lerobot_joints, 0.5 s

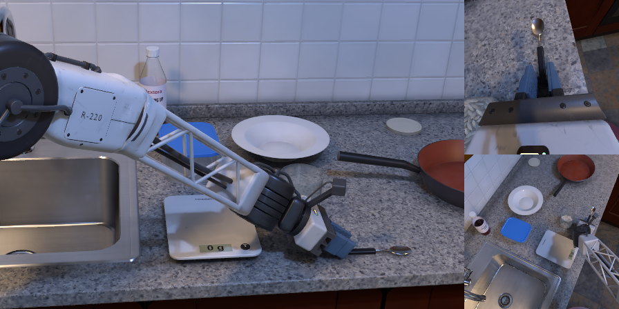R joints -41 -30 83 76 -87 34 -67, 666 414 924, 84 -2 -54, -3 -100 0, 21. Camera 273 -687 1694, 14 88 -46, 99 -14 4
{"j1.pos": -40.5, "j2.pos": -30.4, "j3.pos": 83.0, "j4.pos": 76.4, "j5.pos": -86.9, "j6.pos": 34.2, "j7.pos": -67.4, "grip.pos": 22}

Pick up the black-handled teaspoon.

{"j1.pos": -40.3, "j2.pos": -30.0, "j3.pos": 82.9, "j4.pos": 76.1, "j5.pos": -87.0, "j6.pos": 34.1, "j7.pos": -67.5, "grip.pos": 0}
